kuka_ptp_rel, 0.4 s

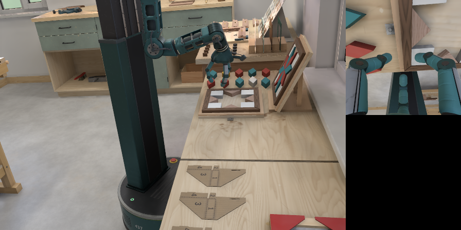R joints -25 -10 117 31 -89 133, 273 154 71, -14 -7 -99, -19 -98 9, 54, tips 0 -35 153, 30 18 152, -31 18 152. Torso joints 712. Base. Camera 964 -1175 635, -53 73 -43, 83 55 -11

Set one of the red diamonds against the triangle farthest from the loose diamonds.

PTP_REL {A1 -20.50, A2 1.04, A3 -3.83, A4 -11.20, A5 17.59, A6 16.10}
GRIP(54.3)
